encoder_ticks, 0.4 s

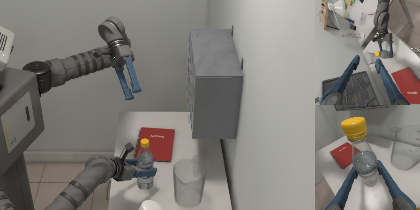R joints 63 29 -70 109 -136 51 0, 555 106 89, 37 78 -51, 90 -43 0, 57. L joints 85 56 -38 123 -116 101 -88, 485 163 373, 54 -56 -62, -56 32 -77, 52. Camera 1057 -1163 1299, -28 78 -56, 94 34 0
2765,2380,1247,3291,502,2629,2048,57,3018,2681,1610,3442,723,3194,1046,52

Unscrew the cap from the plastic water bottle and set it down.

2765,2380,1247,3291,501,2629,2048,47,3230,2506,1286,3251,644,3371,680,52
